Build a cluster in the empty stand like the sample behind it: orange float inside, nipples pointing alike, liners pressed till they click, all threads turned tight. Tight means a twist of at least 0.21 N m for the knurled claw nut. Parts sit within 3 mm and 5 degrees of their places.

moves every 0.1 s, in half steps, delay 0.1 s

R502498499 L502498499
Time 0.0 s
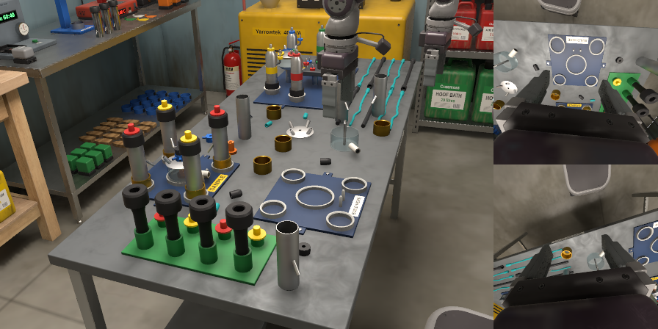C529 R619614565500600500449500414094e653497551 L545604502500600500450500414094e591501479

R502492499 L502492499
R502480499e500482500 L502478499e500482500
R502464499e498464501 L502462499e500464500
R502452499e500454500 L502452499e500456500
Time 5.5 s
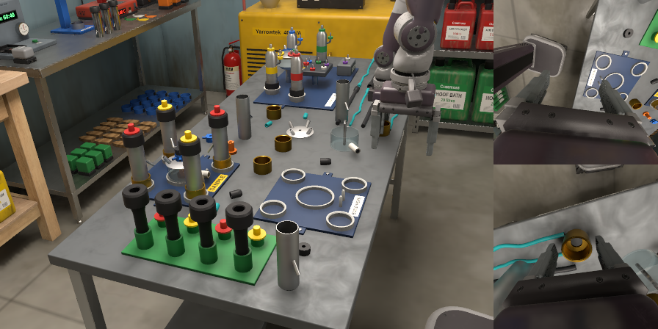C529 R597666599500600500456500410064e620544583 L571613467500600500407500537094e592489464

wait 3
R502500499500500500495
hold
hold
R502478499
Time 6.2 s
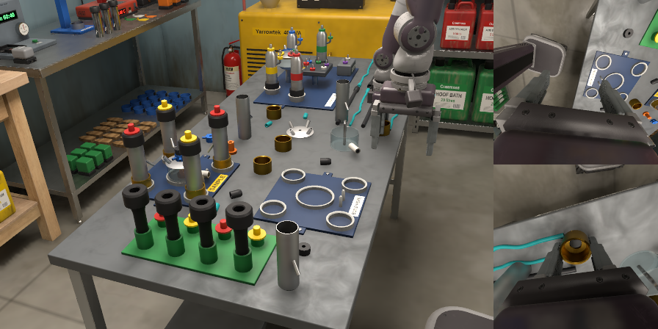C529 R597667599500600500456500410051e620544583 L571613467500600500407500537094e592489464

R500452496
R491432476500496500500
R481428451500490500500
R471448425500484500500
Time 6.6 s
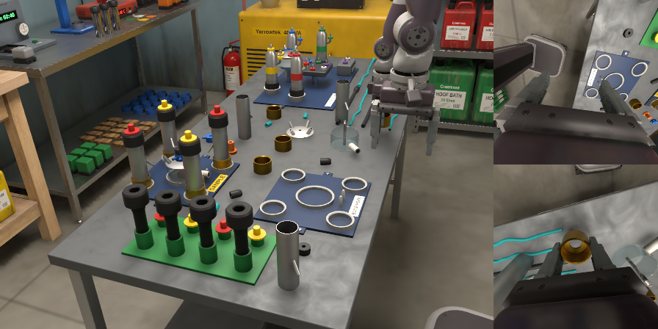C529 R595655595500600500459500409051e620533578 L571613467500600500407500537094e592489464

R462476407500480500500
R457490401500478500500
R455492400498478501500
R455492400498478501500
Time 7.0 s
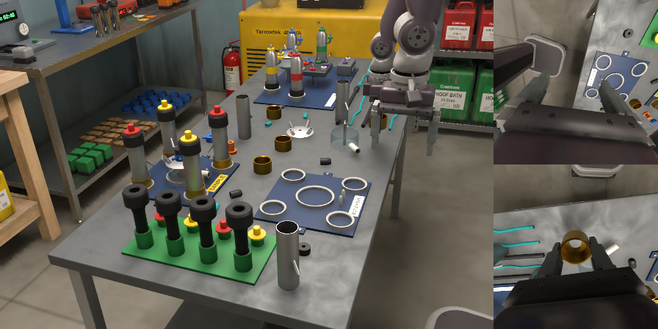C529 R585651575500600501473501404051e614530564 L571613467500600500407500537094e592489464

R457494401498480501500
R459492400498480501500
R457492401498478501500
R457492399498478501500
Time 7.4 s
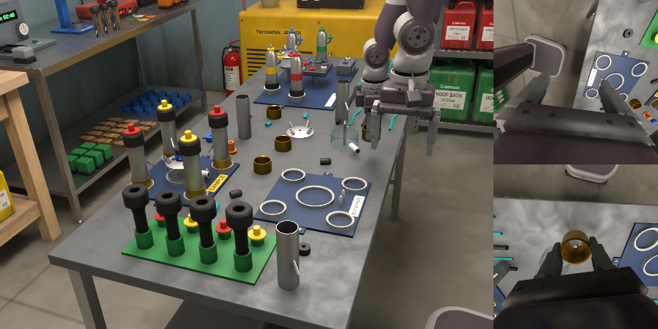C529 R576650554500600500488501401051e609531549 L571613467500600500407500537094e592489464

R457492399499478503500
R457492401499480503500
R457492401500478500500
R458492403500478500500
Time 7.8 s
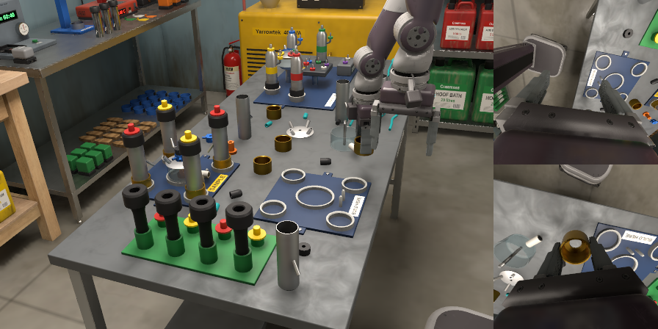C529 R566649533500600501504501400051e607534535 L571613467500600500407500537094e592489464

R460494408498480501500
R471506430498486501500
R484516459499492503500
R493512481499496503500
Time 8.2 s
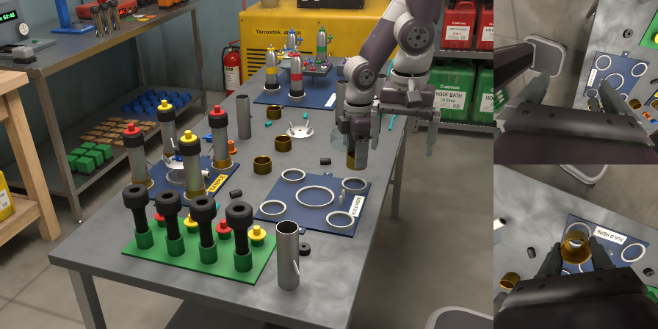C529 R560651518500600501514501401051e605541526 L571614467500600500407500537094e592489464

hold
hold
hold
hold
hold
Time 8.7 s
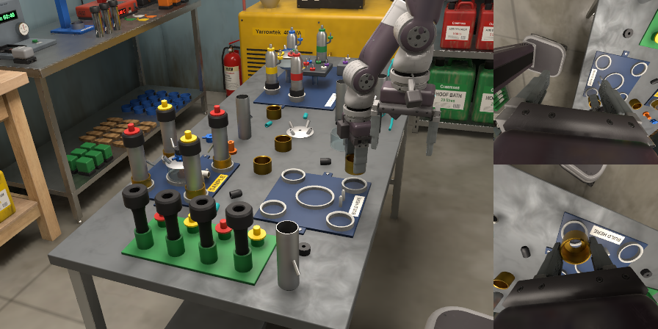C529 R559652517500600500515500401051e605542526 L571613467500600500407500537094e592489464

R503510503
R506530504
R506542504
R505542502
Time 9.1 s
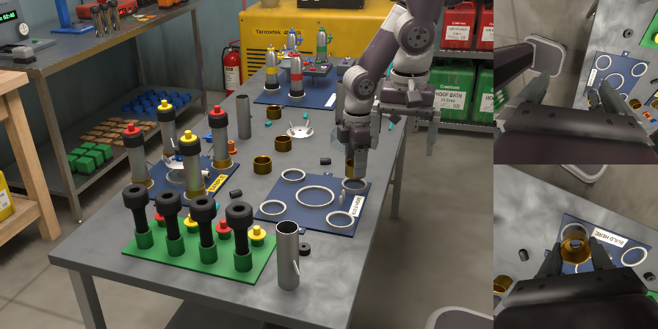C529 R560658518500600500515500401051e605547526 L571613467500600500407500537094e592489464

R503536501
R503528501
R503518501
hold
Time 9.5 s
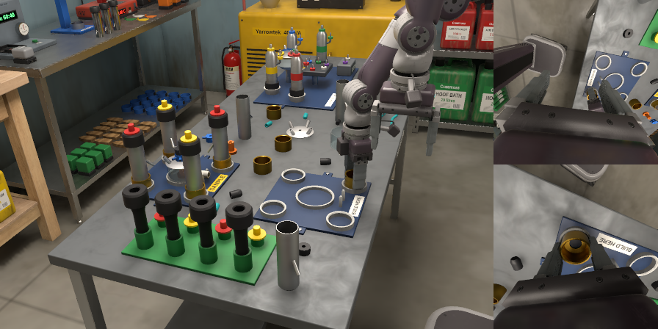C529 R560664518499600500515500401051e604553526 L571613467500600500407500537094e592489464

hold
R504500500500500500513
hold
hold
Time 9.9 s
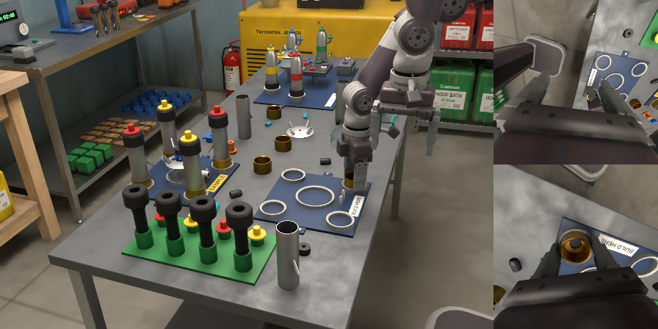C529 R560665518500600500515500401064e604553526 L571613467500600500407500537094e592489464

hold
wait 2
R503474501
R502448506 L506498504
R501428530 L522504513
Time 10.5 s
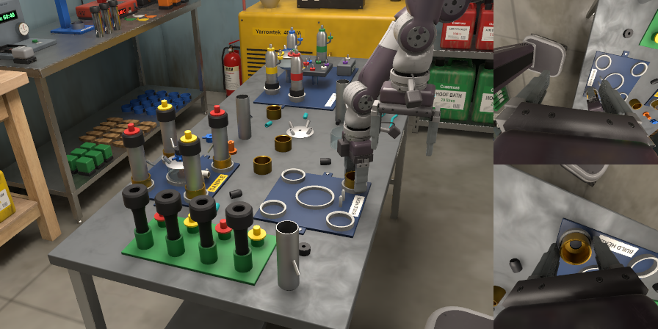C529 R560661518499600500515500401064e605548526 L571614467500600500407500537094e592489465

R501424558 L541510527
R499436582499498498500 L560518545
R500452599499498498503 L574524559
R502460606 L580526568
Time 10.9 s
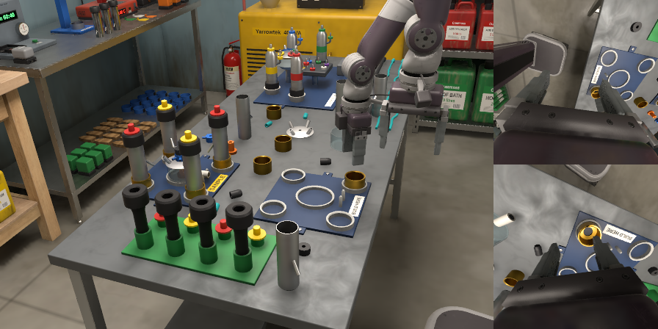C529 R559648531500600500516500401064e605536537 L580617474500600500407499537094e593491473

R506462605 L578526569
R512460603 L573524573
R518458602 L572524575
R526458601502498499500 L568524581
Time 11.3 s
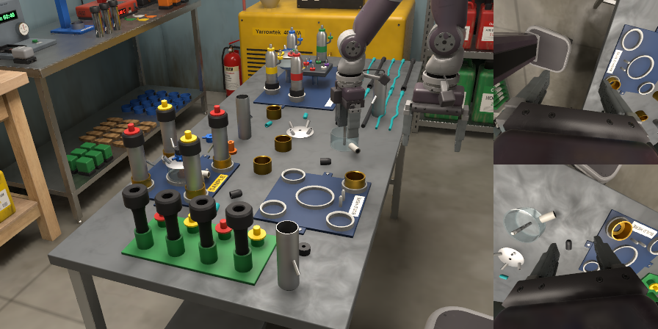C529 R560639553500600499516499401067e608528550 L596623488499600499407499537094e602497489

R533458601 L559524587
R537458597 L554524591
R543458595502500499503 L551522594
R551458592 L546522598
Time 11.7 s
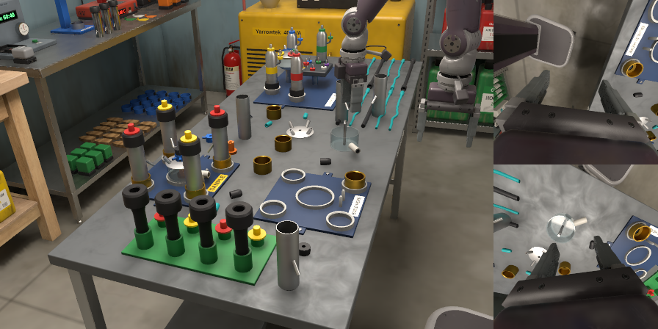C529 R567631574500600499517499401067e614520562 L608630506499600499407499537094e613504505

R557458587502498499500 L542522597
R564460582 L536522598
R569460578 L530524595
R573460573 L523528570
